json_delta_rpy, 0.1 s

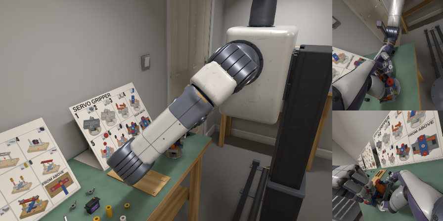R 367 -37 52, -36 90 -26, 93 37 -1, 47, tips 15 15 124, 24 77 125, 6 77 125, -10 43 56, -22 42 51. L 317 -7 86, -1 0 -100, -55 83 1, 27, tips 15 -26 124, 24 -67 125, 6 -67 125, -9 -40 66, -21 -39 59. Base. Camera -71 757 596, 48 -78 -39, -86 -52 -1

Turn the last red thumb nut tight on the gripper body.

{"right": {"grip": 0.33}, "left": {"position": {"x": -0.1, "y": -0.6, "z": 0.4}, "rotation": {"roll": 0.2, "pitch": -0.4, "yaw": 10.8}}}
